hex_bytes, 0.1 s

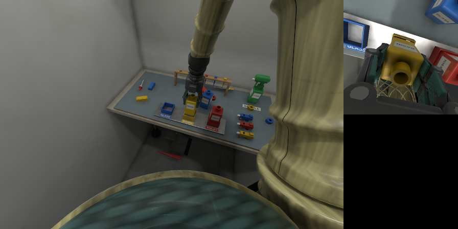R 108 492 516, 0 100 0, 94 0 -34, 55. Camera 643, 0 76 65, 100 0 0

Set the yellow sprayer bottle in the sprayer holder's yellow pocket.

7FE80385480080080098C
